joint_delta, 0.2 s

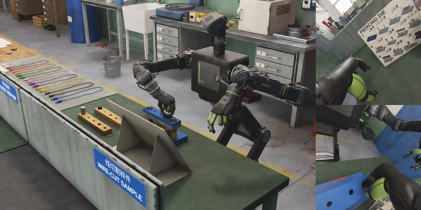R joints 89 11 -77 72 119 -87 -66, 438 54 145, 0 0 -100, -64 77 0, 9, tips 15 31 124, 15 64 125, 6 44 64, -10 41 57, -22 41 51. L joints 97 84 -73 114 81 -79 30, 439 396 209, 0 0 -100, -100 -1 0, 68, tips 15 -5 124, 24 -88 126, 6 -89 125, -10 -40 66, -21 -39 59. Torso joints 368. Base. Camera 1504 1344 939, -56 -72 -41, -78 63 -3

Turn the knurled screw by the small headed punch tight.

R500500500500500500500491t504535483i508463480m500501499r500500500l500500499 L500500500500500500500499t500501500i500499500m500500500r500500500l500500500 B500500500
